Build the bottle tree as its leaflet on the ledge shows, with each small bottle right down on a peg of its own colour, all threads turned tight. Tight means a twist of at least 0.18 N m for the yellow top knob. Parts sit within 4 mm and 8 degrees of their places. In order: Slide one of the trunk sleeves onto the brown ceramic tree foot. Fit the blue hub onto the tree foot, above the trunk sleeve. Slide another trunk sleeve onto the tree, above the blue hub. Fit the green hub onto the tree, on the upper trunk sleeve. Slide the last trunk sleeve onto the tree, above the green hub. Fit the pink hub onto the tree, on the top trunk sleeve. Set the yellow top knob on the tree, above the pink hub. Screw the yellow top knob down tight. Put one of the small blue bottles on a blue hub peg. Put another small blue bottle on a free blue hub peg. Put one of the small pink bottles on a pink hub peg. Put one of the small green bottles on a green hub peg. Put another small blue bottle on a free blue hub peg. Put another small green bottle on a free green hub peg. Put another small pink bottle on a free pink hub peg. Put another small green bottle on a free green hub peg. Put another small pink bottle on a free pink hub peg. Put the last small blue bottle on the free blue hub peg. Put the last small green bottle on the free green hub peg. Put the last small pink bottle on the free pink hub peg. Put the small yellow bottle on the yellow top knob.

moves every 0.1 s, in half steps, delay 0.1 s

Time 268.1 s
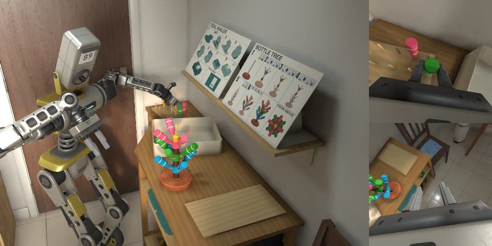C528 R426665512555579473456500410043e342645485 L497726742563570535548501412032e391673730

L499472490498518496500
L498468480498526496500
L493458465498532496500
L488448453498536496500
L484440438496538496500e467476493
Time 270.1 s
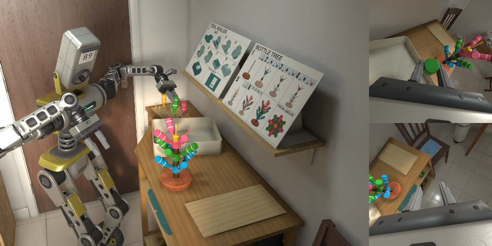C528 R426665512555579473456500410043e342645485 L491683660550557435439470427032e402667731

L529516400478528498500
L531518400476528498500
L531518400474528498500
L531516402474526496500
L526510410474522496500
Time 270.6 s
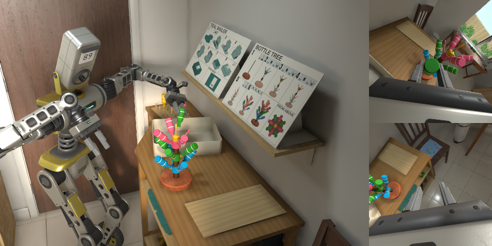C528 R426665512555579473456500410043e342644485 L500688629527537411420457458032e432665724

L520502417476518496500
L512500439484512497500
L506498462490508497500
L503496484
hold
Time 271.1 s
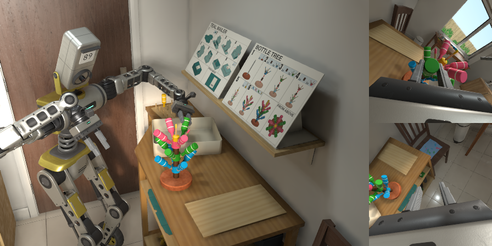C528 R426665512555579473456500410043e342644485 L503688612516522404414454476032e445663716

hold
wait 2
L496508496
L491516489
L490524481
L488532475
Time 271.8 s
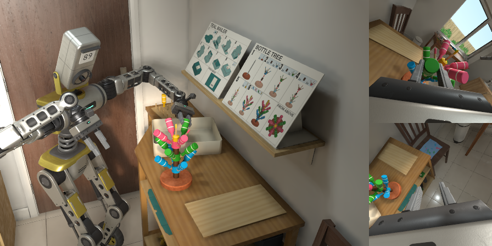C528 R426665512555579473456500410043e342645485 L503690611516521404414454476032e446664716

L489540471
L487542469
L490534475
L494522483500500500511
L497512494
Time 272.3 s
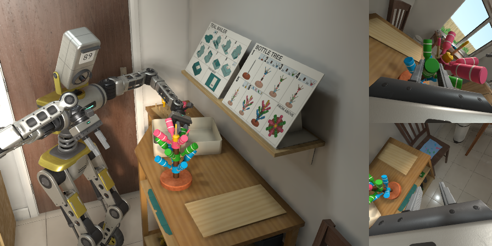C528 R426665512555579473456500410043e342645485 L500699603516521404414454476032e450666712

L498504498
hold
L500498502
L497498512
L496494526
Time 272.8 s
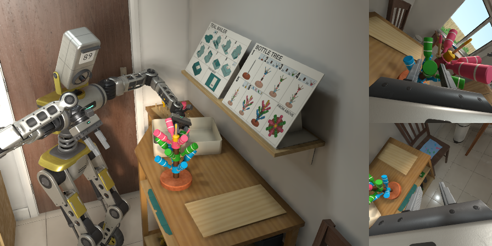C528 R426665512555579473456500410043e342645485 L499701603516521404414454476043e450667712

L492490545
L491488557
L494490548502496502500
L497494530504494504505
L498500522507488511500
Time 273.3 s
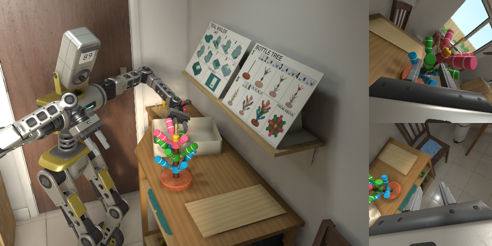C528 R426665512555579473456500410043e342645485 L497698614517522404415454475043e442665718

L500504524512482517500
L501504532516478518500
L500504542518474518500
L499504552520472518500
L498504562520474518500e452500520
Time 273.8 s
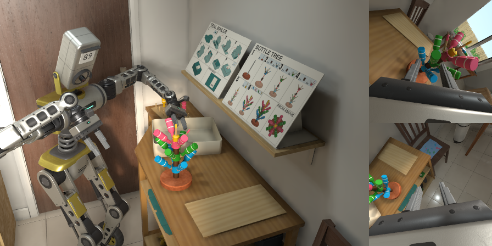C528 R426665512555579473456500410043e342645485 L497699623531538413430447452048e431664724

L497504574523474516500e446500519
L496502584525472512500e442496521
L491498596525472510500e434496520
L488496605525474508500e428498517
L488492611526474506500e426498515
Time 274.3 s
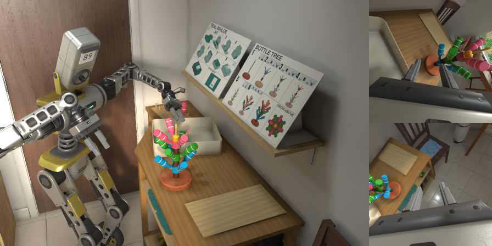C528 R426665512555579473456500410043e343645485 L495699646545560434452454426048e414664730

L485492613524476504500
L483492615522478502500
L483492615520478498500
L485492615518478496500e432498496
L485494615518480496500e434504494
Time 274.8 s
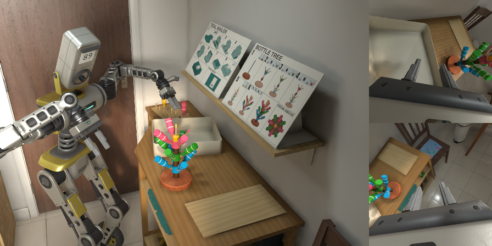C528 R426665512555579473456500410043e342644485 L491697677556572459471470409048e393662730

L487498615517480494500
L487502615515480493500
L489508614515480491500
L491514614515480489500e457508490
Re498500500 L494522612513478489500e463516489
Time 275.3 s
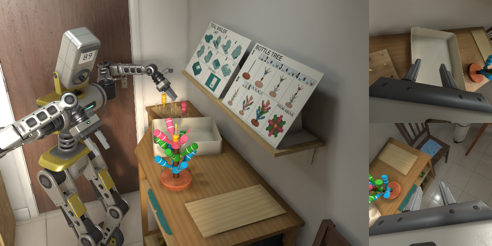C528 R426665512555579473456500410043e342645485 L488697708567572481487486402048e379663728

L496530610511478487500e473518489
L498540606511480487500e481520492
L503550603511480487500e490528495
L507560595509480485500
L510566587507482485500
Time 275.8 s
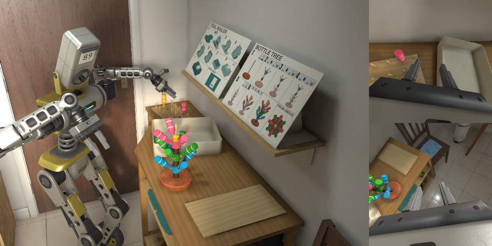C528 R426665512555579473456500410043e342645485 L488708737577564502505496400048e374670726

L513574580507482485500
L515580572507484485500e520552498
L517580560505486486500
L518576548503488488500
L515556532503490492500
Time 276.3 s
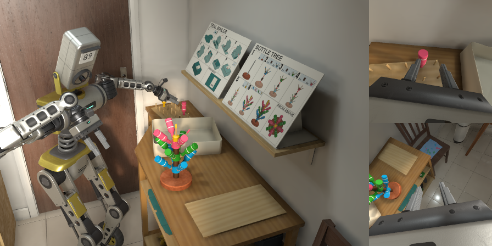C528 R426665512555579473456500410043e342644485 L492729757583552517520500402048e380683725

L508534519502494496500
L503514510
hold
L500500500
hold
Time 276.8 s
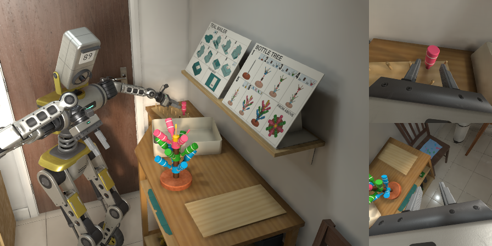C528 R426665512555579473456500410043e342644485 L494735761584550521523501403048e383685725

hold
L508506503
L520512506
L535520507
L545526510
L539524510500498500500
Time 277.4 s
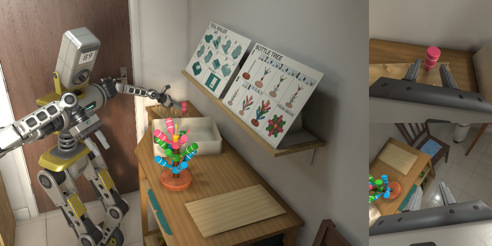C528 R426665512555579473456500410043e342644485 L499738762584550520523501403048e390688726

L525516508
L512508505
hold
L500500500
L500500500500500500479
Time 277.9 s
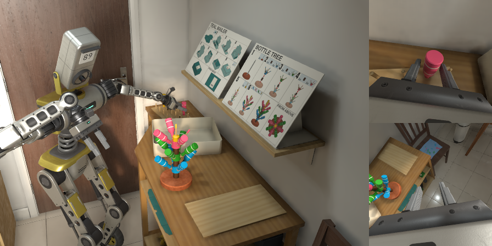C528 R426665512555579473456500410043e342644485 L504741763584550521524501403048e395689726

hold
hold
hold
L498498500
L500486500500500500495
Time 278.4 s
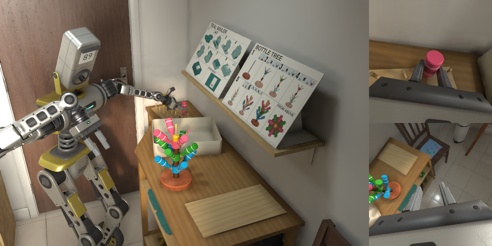C528 R426665512555579473456500410043e342644485 L504741763584550521524501403031e395689726

L500470500e492490503
L500450500e489476507
L498438498
L499440486500504500500
L497450470498506502500
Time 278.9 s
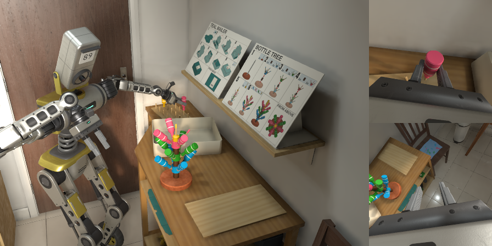C528 R426665512555579473456500410043e342644485 L504729762584550520523501403031e391682728

L491454443495508506500e472486499
L488456417495508508500
L485456402495508506500
L486458396495508506500
L488462394495508506500e482504494
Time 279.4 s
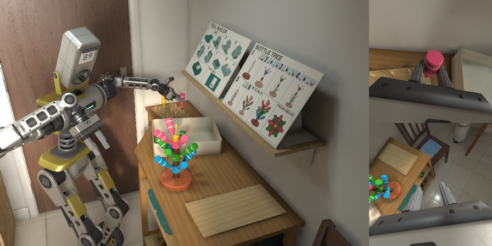C528 R426665512555579473456500410043e342644485 L500717740582555512516498401031e383679727

L490464393495510508500e492504497
L492464393493510507500e502502500
L492464391493508507500e512498503
L496464391493508507500e521494508
L498466391493510509500e539492510
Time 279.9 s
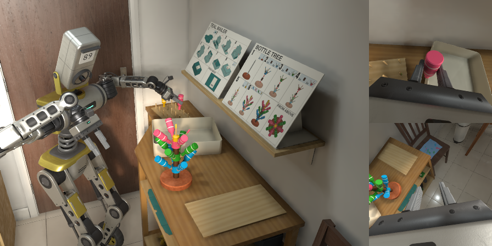C528 R426665512555579473456500410043e342644485 L498708714579561505510495401031e383680727

L500466392491510509500e549490511
L502466392491510509500e559488512
L504468392491512509500e576484507
L508468390491512509500e588480504
L512468391491512511500e599474499
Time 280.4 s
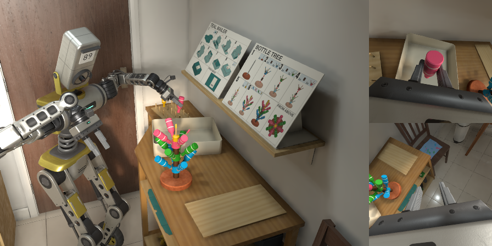C528 R426665512555579473456500410043e342644485 L498699685574567492501488401031e397677730

L514468391491512511500e605468492
L516470391489512511500
L520472391489512513500
L524472392489512513500
L526472392487512513500
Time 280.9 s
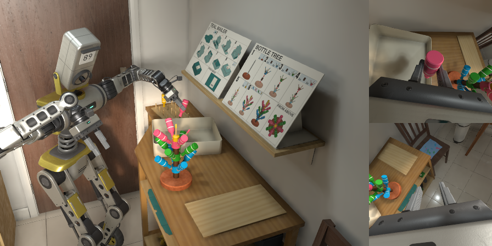C528 R426665512555579473456500410043e342645485 L503690652563574477491477403031e431665724

L528474392487514513500
L528474394487514511500e580456443
L530474394487512511500
L530474394489512511500
L528478392489512511500
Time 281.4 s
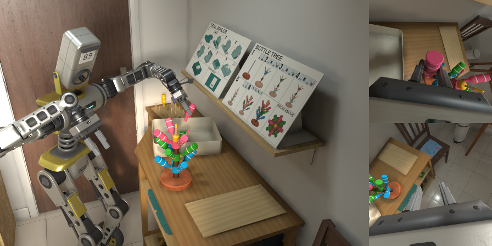C528 R426665512555579473456500410043e342644485 L511683623550578462484465408031e453654708

L528476394487512511500
L525478402489510509500e547474428
L520480411491508507500e539476431
L514484435493506505500
L510492461496504504500
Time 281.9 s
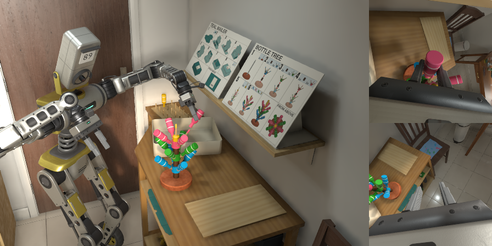C528 R426665512555579473456500410043e342644485 L517678599540578451480456413031e464649692

L505496484
hold
hold
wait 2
L494506495
L487514493
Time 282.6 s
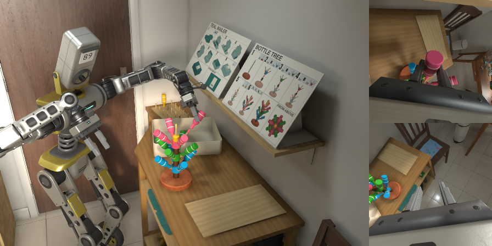C528 R426665512555579473456500410043e342644485 L518677596539577450479455413031e466648688

L479524490500502502500
L475532490
L469542487
L467542485
L473532489
